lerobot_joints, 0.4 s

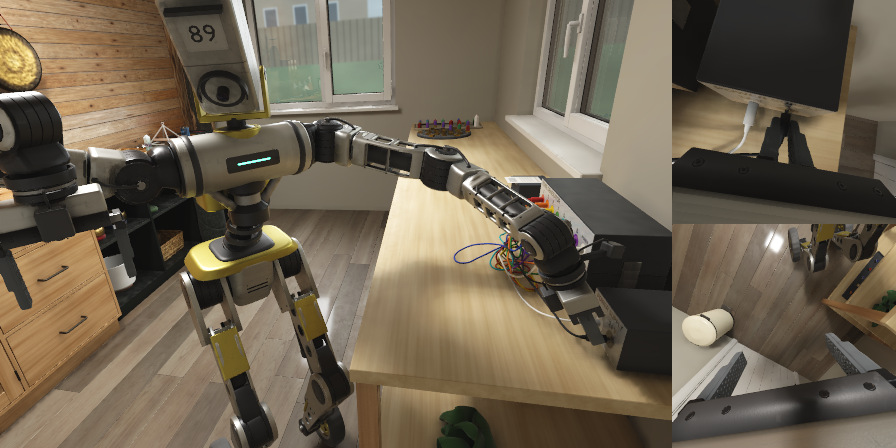R joints -6 108 26 121 -64 97 -142, 313 -344 260, 0 0 -100, 0 100 0, 110. L joints 79 31 -89 47 59 -67 -112, 660 362 41, 35 33 -88, 69 -72 0, 12. Torso joints 353. Base. Camera 881 -295 507, -78 49 -38, 56 83 -6
{"right_j1.pos": -5.7, "right_j2.pos": 107.8, "right_j3.pos": 26.1, "right_j4.pos": 121.0, "right_j5.pos": -64.3, "right_j6.pos": 97.2, "right_j7.pos": -142.3, "right_grip.pos": 100, "left_j1.pos": 78.8, "left_j2.pos": 30.5, "left_j3.pos": -89.2, "left_j4.pos": 47.2, "left_j5.pos": 59.0, "left_j6.pos": -67.2, "left_j7.pos": -111.7, "left_grip.pos": 11, "t1.pos": 353.0, "forward.pos": 0.0, "left.pos": 0.0, "turn_left.pos": 0.0}

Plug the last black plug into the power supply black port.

{"right_j1.pos": -6.2, "right_j2.pos": 108.3, "right_j3.pos": 26.3, "right_j4.pos": 120.7, "right_j5.pos": -64.2, "right_j6.pos": 96.8, "right_j7.pos": -142.4, "right_grip.pos": 100, "left_j1.pos": 78.6, "left_j2.pos": 28.9, "left_j3.pos": -88.8, "left_j4.pos": 42.7, "left_j5.pos": 59.2, "left_j6.pos": -65.1, "left_j7.pos": -114.1, "left_grip.pos": 0, "t1.pos": 353.0, "forward.pos": 0.2, "left.pos": 0.1, "turn_left.pos": 0.0}
